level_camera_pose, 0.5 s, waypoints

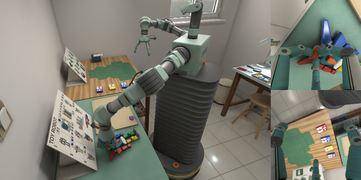R 73 438 1330, 0 100 0, -55 0 -83, 142, tips 0 -82 147, 71 41 147, -71 41 147. L -159 716 554, -1 100 2, -3 -2 100, 16, tips 0 15 132, 14 -8 132, -14 -8 132. Base. Camera 748, -1 54 84, 100 1 0
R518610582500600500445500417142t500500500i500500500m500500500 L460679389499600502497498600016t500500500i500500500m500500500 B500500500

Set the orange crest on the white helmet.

R518609582500600500445500417142 L460680388502600501497499600001t500498499i497502498m503502498
